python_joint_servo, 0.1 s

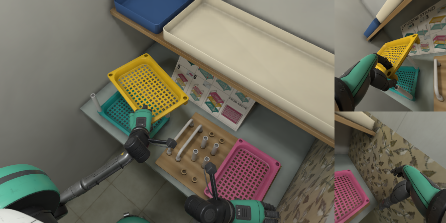R joints 12 13 -37 125 -42 -111 70, 420 -168 323, 30 -19 -94, 56 -76 33, 96, tips 15 -12 123, 21 106 124, 4 106 125, -13 107 122, -28 104 102. L joints -4 13 -14 123 -37 -84 55, 437 280 258, 25 24 -94, -68 -65 -35, 33, tips 15 -23 124, 23 -69 126, 7 -75 125, -10 -43 56, -22 -42 51. Torso joints 415. Camera 170 -72 1094, 36 34 -87, 68 -73 0
right.servo_j([0.218, 0.223, -0.644, 2.174, -0.732, -1.944, 1.220])
right.gripper.move(0.096)
right.move_thumb(0.015, -0.012, 0.123)
right.move_index(0.021, 0.106, 0.124)
right.move_middle(0.004, 0.106, 0.125)
right.move_ring(-0.013, 0.107, 0.122)
right.move_little(-0.028, 0.104, 0.102)
left.servo_j([-0.075, 0.223, -0.248, 2.148, -0.653, -1.465, 0.963])
left.gripper.move(0.033)
left.move_thumb(0.015, -0.023, 0.124)
left.move_index(0.023, -0.069, 0.126)
left.move_middle(0.007, -0.075, 0.125)
left.move_ring(-0.010, -0.043, 0.056)
left.move_little(-0.022, -0.042, 0.051)
torso.move(0.415)

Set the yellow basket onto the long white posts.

right.servo_j([0.221, 0.228, -0.632, 2.168, -0.721, -1.935, 1.220])
left.servo_j([-0.045, 0.221, -0.259, 2.087, -0.729, -1.561, 1.074])
left.gripper.move(0.019)
left.move_thumb(0.018, -0.055, 0.113)
left.move_index(0.021, -0.050, 0.120)
left.move_middle(0.006, -0.062, 0.121)
left.move_ring(-0.010, -0.042, 0.056)
